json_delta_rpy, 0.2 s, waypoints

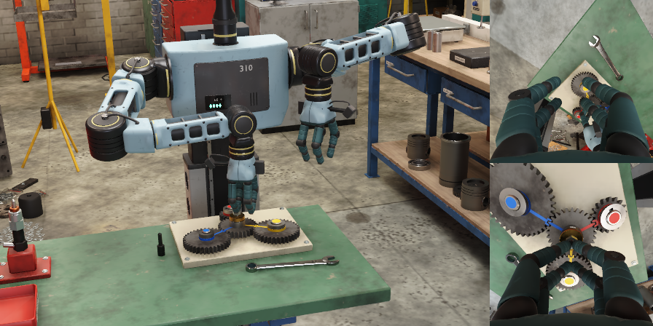R 339 -29 85, -1 1 -100, -90 45 1, 1, tips 18 -8 128, 19 9 129, -19 5 130, -19 -5 130. L 405 139 226, 0 0 -100, 68 -73 0, 29, tips 18 23 131, 19 -23 131, -19 -23 131, -19 23 131. Base. Camera 1954 -373 796, -92 20 -34, 23 97 -4

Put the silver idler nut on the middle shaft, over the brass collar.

{"right": {"position": {"x": 8.0, "y": -9.0, "z": -0.4}, "rotation": {"roll": -0.5, "pitch": -0.3, "yaw": -37.5}, "grip": 0.00, "thumb": {"thumb_x": 0.1, "thumb_y": 14.8, "thumb_z": -8.0}, "index": {"index_x": 0.0, "index_y": -23.2, "index_z": -14.1}, "middle": {"middle_x": 0.0, "middle_y": -27.0, "middle_z": -18.0}, "ring": {"ring_x": 0.0, "ring_y": 27.1, "ring_z": -18.0}}, "left": {"position": {"x": -0.3, "y": -0.3, "z": 0.1}, "rotation": {"roll": 0.1, "pitch": 0.0, "yaw": 0.0}, "index": {"index_x": 0.0, "index_y": 0.1, "index_z": 0.1}, "middle": {"middle_x": 0.0, "middle_y": 0.7, "middle_z": 0.3}, "ring": {"ring_x": 0.0, "ring_y": -0.6, "ring_z": -0.1}}, "base": {"forward": -0.1, "left": -0.1, "turn_left": 0.0}}
